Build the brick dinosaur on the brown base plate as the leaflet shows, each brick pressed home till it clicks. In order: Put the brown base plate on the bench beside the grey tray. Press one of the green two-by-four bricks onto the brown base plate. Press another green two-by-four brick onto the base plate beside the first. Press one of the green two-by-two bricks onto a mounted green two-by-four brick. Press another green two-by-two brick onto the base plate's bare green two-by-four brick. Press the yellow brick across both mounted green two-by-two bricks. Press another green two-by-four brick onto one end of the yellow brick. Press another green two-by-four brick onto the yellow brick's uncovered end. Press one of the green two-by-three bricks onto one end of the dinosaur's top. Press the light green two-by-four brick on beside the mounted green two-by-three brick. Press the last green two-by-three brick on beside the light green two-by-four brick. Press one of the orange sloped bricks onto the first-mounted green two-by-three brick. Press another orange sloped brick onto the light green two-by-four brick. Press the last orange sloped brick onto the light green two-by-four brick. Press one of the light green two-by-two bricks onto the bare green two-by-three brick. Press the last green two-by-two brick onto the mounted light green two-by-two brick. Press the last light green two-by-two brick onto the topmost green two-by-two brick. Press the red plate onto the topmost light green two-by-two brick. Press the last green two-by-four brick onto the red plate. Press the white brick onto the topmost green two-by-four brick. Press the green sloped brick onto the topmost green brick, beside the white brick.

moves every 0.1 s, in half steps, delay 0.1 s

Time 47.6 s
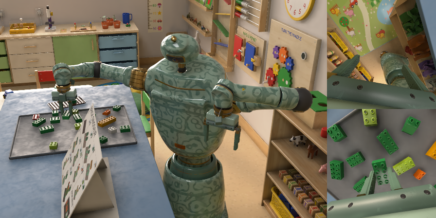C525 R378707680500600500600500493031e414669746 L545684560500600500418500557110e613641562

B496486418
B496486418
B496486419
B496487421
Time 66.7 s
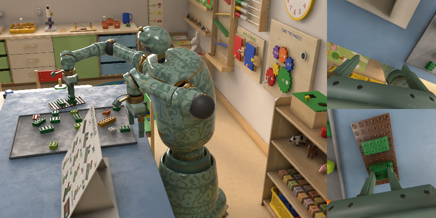C525 R369714742499600500447500585031e423656792 L471684589500600500462500592110e533641553

R499522501
R499524501
hold
R500522503500500497500
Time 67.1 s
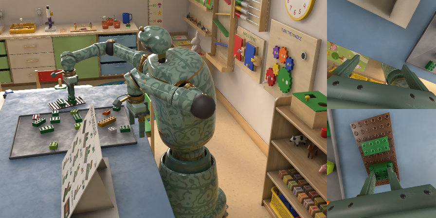C525 R369715742499600500447500585031e422656792 L471684589499600500462500592110e533641553

R500510503
R500500503
R500498503
hold
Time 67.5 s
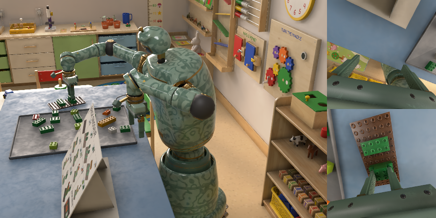C525 R369715742500600500447500585031e422656792 L471684589500600500462500592110e533641553

hold
R501498499
R501498499500500500514
hold
hold
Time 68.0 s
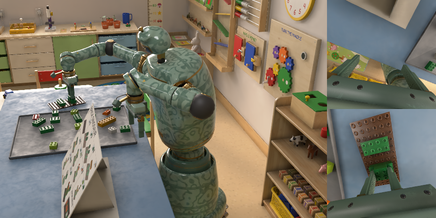C525 R369715742500600500447500585045e422656792 L471684589500600500462500592110e533641553

hold
R500496500
R501480501
R506464500
R524462492503496497500
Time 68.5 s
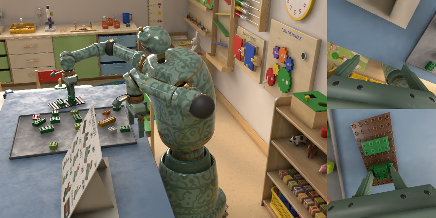C525 R369712742500600500447500585045e423655792 L471684589500600500462500592110e533641553

R545470481505490491500
R571480471508484488500
R591488462511482485500
R601494460512480484500e491482489
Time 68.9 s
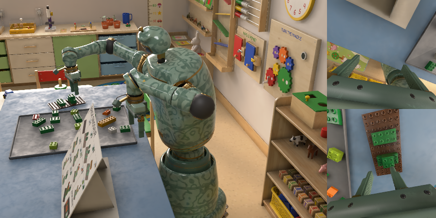C525 R380707738505600504440500580045e423653792 L471684589500600500462500592110e533641553

R603500460512478484500e488482483
R603504460512478484500
R603506460515480484500
R601508460515480484500
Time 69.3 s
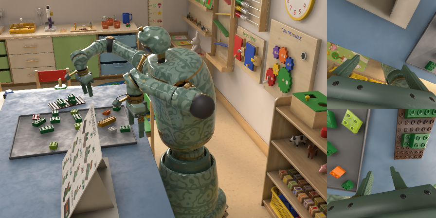C525 R401707729514598515429500570045e420649787 L471684589500600500462500592110e533641553

R601512460515480487500
R601514460515480487500
R598514460515480487500
R592514463515480487500
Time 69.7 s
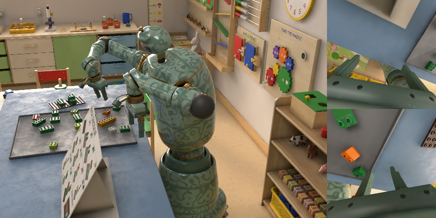C525 R421709721520594528419499559045e412648775 L471684589500600500462500592110e533641553

R584514466514482488500
R567512472511486491500
R550510478508490494500
R529506489
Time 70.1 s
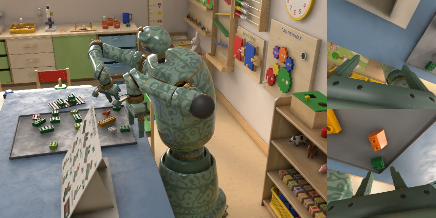C525 R437712714521589539413499549045e406650760 L471684589500600500462500592110e533641553

hold
R503500500499500499500
hold
hold
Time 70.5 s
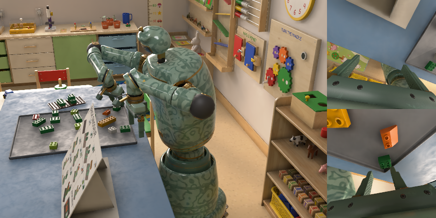C525 R439712713522589541412500548045e405650759 L471684589500600500462500592110e533641553

hold
R489498506
R478498512500498500500
R482510511
R493524504
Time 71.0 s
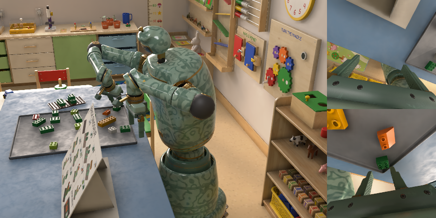C525 R436712714522589541412500547045e406650761 L471684589500600500462500592110e533641553

R500530500
R500526500
R501514501
R501504501
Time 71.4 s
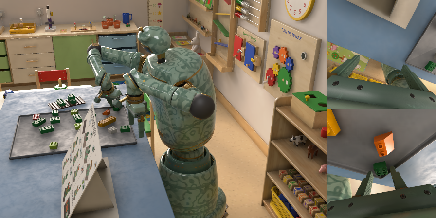C525 R436718715522589541412500547045e405653761 L471684589500600500462500592110e533641553

hold
hold
R500500500500500500460
R500500500500500500460
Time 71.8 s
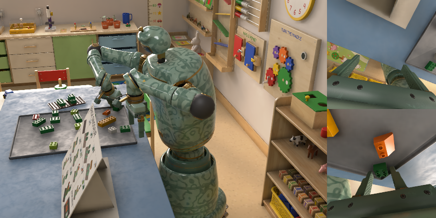C525 R436718715522589541412500547034e405653761 L471684589500600500462500592110e533641553

R501498499500500500466
hold
R501496501
R501478501
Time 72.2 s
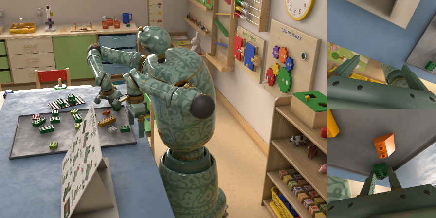C525 R436718715522589541412500547031e405653761 L471684589500600500462500592110e533641553

R496458502500502500500
R475454507500506500500
R451462512500510500500
R423472518500516500500
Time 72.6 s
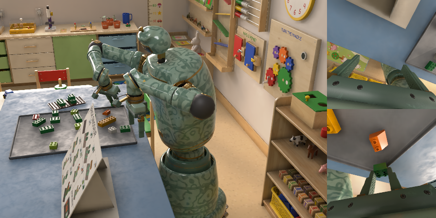C525 R431710716524589540414500550031e408648765 L471684589500600500462500592110e533641553

R405476523500520500500
R395480525500522500500
R393484523500520500500
R393486523501520501500
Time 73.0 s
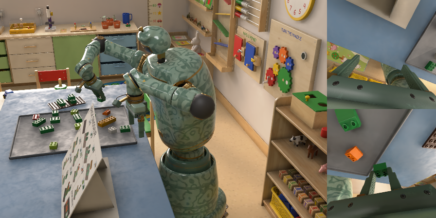C525 R410706721530589535422501563031e411644771 L471684589500600500462500592110e533641553

R390488524500520503500
R390490524500520503500
R390492524501520501500
R389496525501522501500
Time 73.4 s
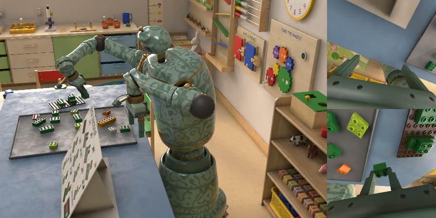C525 R387704726535588531433501574031e410642767 L471684589500600500462500592110e533641553

R390502524500522503500
R397516522500520503500
R409528519500516503500
R428532515501514501500
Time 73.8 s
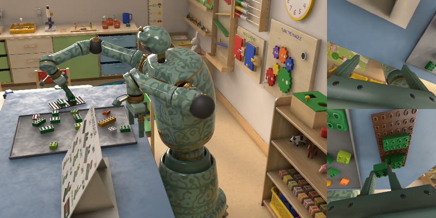C525 R366706730539588525444501583031e405645755 L471684589500600500462500592110e533641553

R449526510500510503500
R473516505
hold
R500500500501500501500
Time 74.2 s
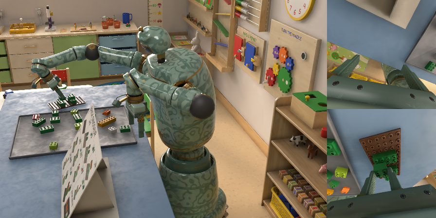C525 R359710732540589523448500586031e403649749 L471684589500600500462500592110e533641553

hold
R499500501
R486506509501498499500
R477510516503496497500
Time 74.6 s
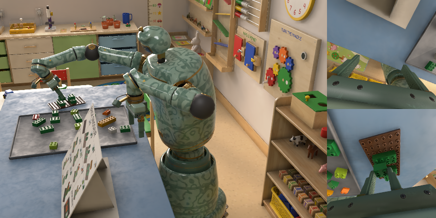C525 R358710732540589524448500585031e403650747 L471684589500600500462500592110e533641553

R482512513
R495508506
R502504504
R504502504
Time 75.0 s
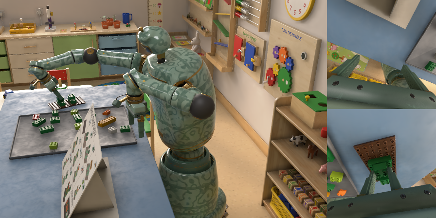C525 R356712734540588526447499585031e402653743 L471684589500600500462500592110e533641553

R503502500
R503502497
R501510499
R501516501
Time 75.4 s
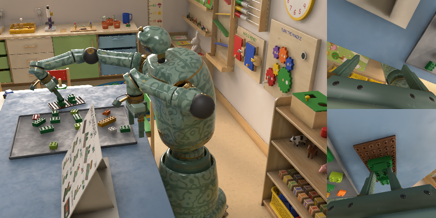C525 R356713734540588526447499585031e402653744 L471684589500600500462500592110e533641553

R502522504
R502522504
R502524504
R502522504
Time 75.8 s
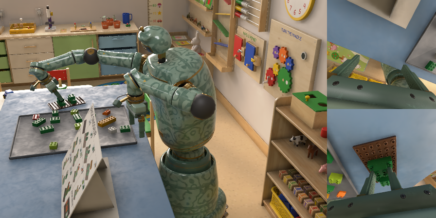C525 R356714734540588526447499585031e402654744 L471684589499600500462500592110e533641553

R500508503
R499496501
R499494501
hold
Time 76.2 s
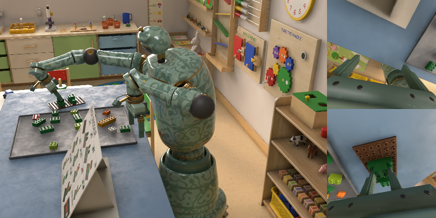C525 R356714734540588526447500585031e402654744 L471684589500600500462500592110e533641553

hold
hold
hold
R500498500500500500514
hold
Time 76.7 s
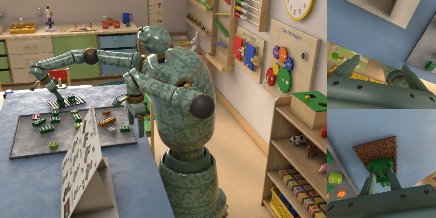C525 R356714734540588526447500585032e402654744 L471684589500600500462500592110e533641553

hold
hold
R503494500
R503476500
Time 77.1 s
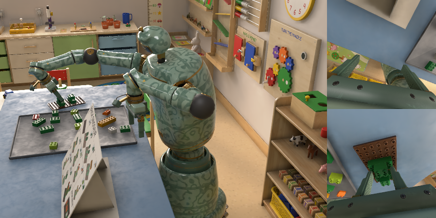C525 R356713734540588526447500585045e402653744 L471684589500600500462500592110e533641553

R511462494
R532462478499496504500e511466546
R554472460495494509500e517466573
R572482444492492512500
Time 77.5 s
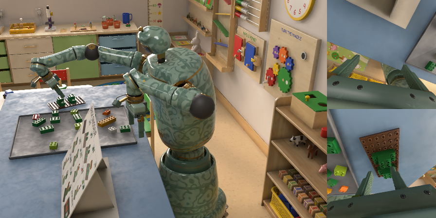C525 R361706730537590525445499583045e404647752 L471684589500600500462500592110e533641553

R587490433491490513500
R592496428491490513500
R591500429489490515500
R591504429489490512500
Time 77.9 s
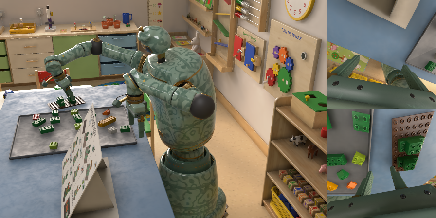C525 R379705715525594521439498579045e407646763 L471684589500600500462500592110e533641553

R591506429489492512500
R592510428489492512500
R592512428488490510500
R591512426488490510500
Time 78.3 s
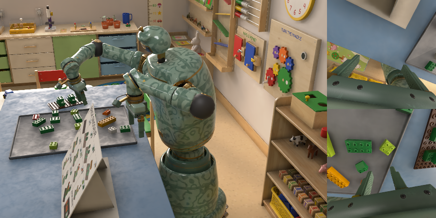C525 R398707700515598515434499575045e406649763 L471684589500600500462500592110e533641553

R590514428488490510500
R591516426486490512500
R590518428486490512500
R584518431488492510500
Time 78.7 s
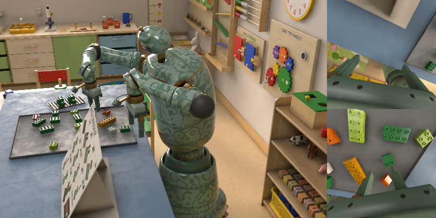C525 R416710685505600507428499570045e403653754 L471684589500600500462500592110e533641553

R576518439490492507500
R559516451490494505500
R543512466492496503500
R522506482
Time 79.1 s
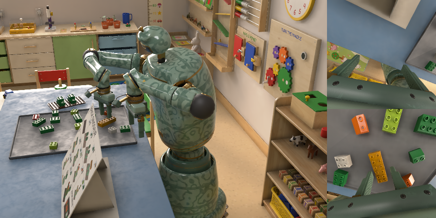C525 R429713675500600501426500567045e402656742 L471684589500600500462500592110e533641553

hold
R503500500
R501500501500498500500
hold
R500498500500500500500
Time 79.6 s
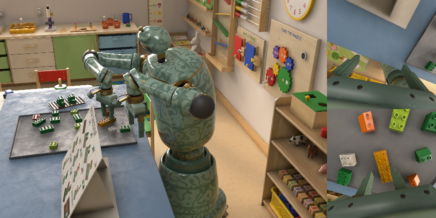C525 R430713674500600500425500566045e402656741 L471684589500600500462500592110e533641553

R499498501
R493500504500498500500
R489506506
R493518504
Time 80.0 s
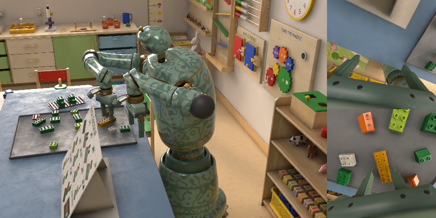C525 R429713675500600500424500565045e402656743 L471684589500600500462500592110e533641553

R497526503
R500528500
R500524500
hold
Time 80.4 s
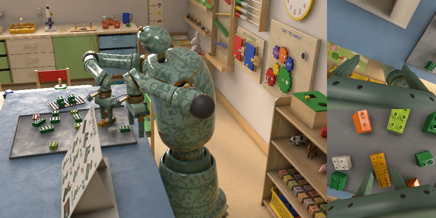C525 R428719675500600500424500565045e401659743 L471684589500600500462500592110e533641553

R501504501
R501498501500500500460
R501498501500500500460
R500498500500500500463
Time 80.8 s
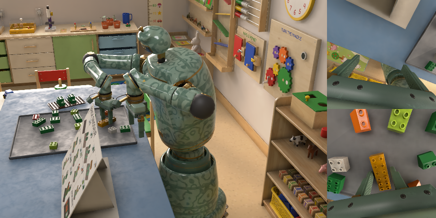C525 R428720675500600500424500565031e401660743 L471684589500600500462500592110e533641553

hold
hold
R501486501
R500466503
R486456515
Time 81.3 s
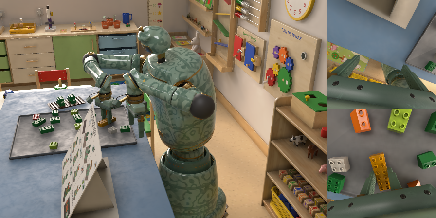C525 R428718675500600500424500565031e401658743 L471684589500600500462500592110e533641553

R466460534500504500500
R447470554500508500500
R433476569500510500500
R425480575500510500500
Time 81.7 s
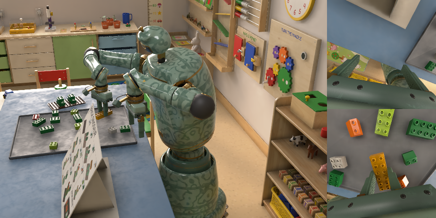C525 R420711683500600500427501568031e404654757 L471684589500600500462500592110e533641553

R422482575500512500500
R423484576501512501500
R423486576501510501500
R422488578500510500500
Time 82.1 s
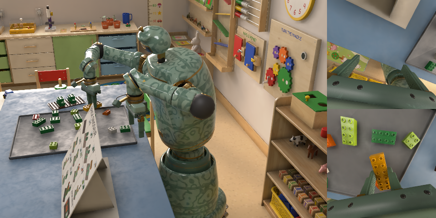C525 R403707699500600500432500574031e410653773 L471684589500600500462500592110e533641553

R421488576500510500500
R421492576501510501500
R419492575501510501500
R421496576501512501500
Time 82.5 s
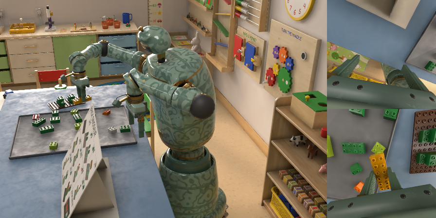C525 R386705715501600500438501578031e415653783 L471684589500600500462500592110e533641553

R421498576501512501500
R423502573500510503500
R427508566500508503500
R440512556501508501500
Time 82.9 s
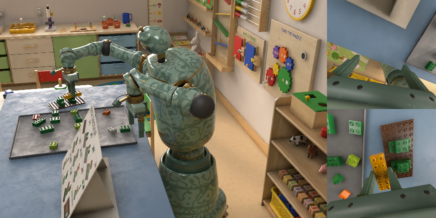C525 R370705730500600499444501583031e418654786 L471684589500600500462500592110e533641553

R455510543501506501500
R474504525
R490502510
hold
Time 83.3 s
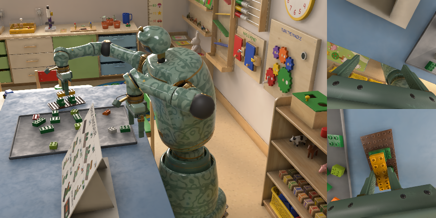C525 R362707738500600500447500585031e417655786 L471684589500600500462500592110e533641553

R500500500
hold
R499504499500502500500
R497510497501502499500
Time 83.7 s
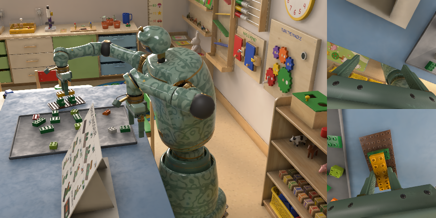C525 R362708738500600500447500585031e417655786 L471684589500600500462500592110e533641553

R499510499
R503506503
R504502501
R503502497
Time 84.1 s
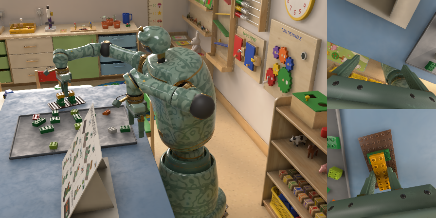C525 R362709738501600501448500585031e417656785 L471684589500600500462500592110e533641553

R500510497
R500520500
R500530503
R500538503
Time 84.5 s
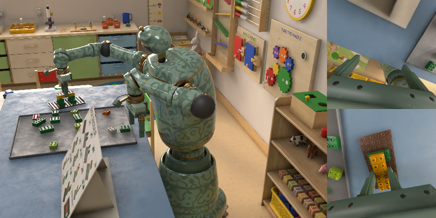C525 R362710738500600501448499585031e417656785 L471684589499600500462500592110e533641553

R500534503
hold
R500516503
R500492503
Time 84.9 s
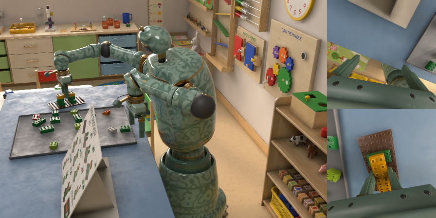C525 R362712738500600501448499585031e417657785 L471684589500600500462500592110e533641553

R500486503
hold
hold
hold
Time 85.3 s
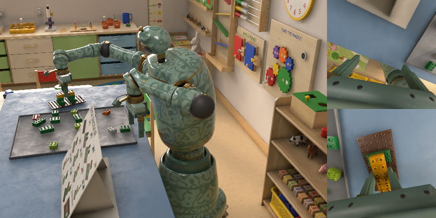C525 R362711738501600501448500585031e417656785 L471684589500600500462500592110e533641553

R500498500500500500514
hold
hold
hold
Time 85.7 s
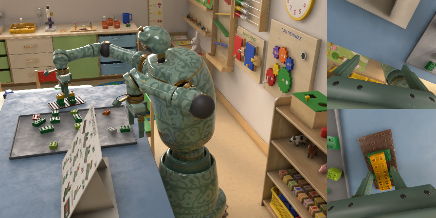C525 R362710738501600501448500585045e417656785 L471684589500600500462500592110e533641553

hold
R503482500
R503460500
R507452490500492500500e500474494
R513462477500482500500e498472490
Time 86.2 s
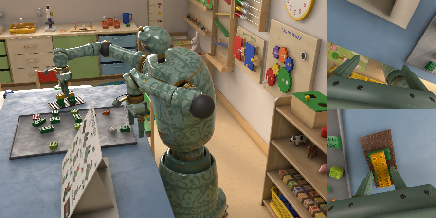C525 R362705738501600501447500585045e417653785 L471684589500600500462500592110e533641553

R520476464500470500500e494480486
R527486454500464500500e491488483
R528496450500460500500
R528500447500460500500
